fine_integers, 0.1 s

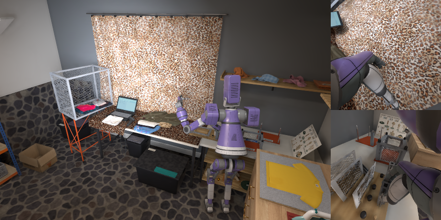R 356 21 116, 33 -14 -93, -40 -92 0, 25, tips 15 27 124, 24 66 125, 7 67 125, -10 41 61. L 560 412 458, 67 -74 -2, -74 -67 0, 96, tips 15 12 123, 21 -106 124, 4 -106 125, -13 -107 122. Base. Camera -1641 557 1340, 90 4 -43, 4 -100 1
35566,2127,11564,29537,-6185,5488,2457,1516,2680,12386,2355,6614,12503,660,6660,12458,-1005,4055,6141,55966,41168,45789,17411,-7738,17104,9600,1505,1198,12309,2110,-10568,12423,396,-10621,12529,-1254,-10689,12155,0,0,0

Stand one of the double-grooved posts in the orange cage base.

35565,2127,12864,29538,-6184,5487,980,1716,4490,11829,2251,5624,12309,566,5674,12195,-1005,4155,5841,55963,41168,45791,17406,-7735,17117,9600,1501,1195,12310,2112,-10563,12425,395,-10616,12531,-1257,-10692,12153,2,4,1
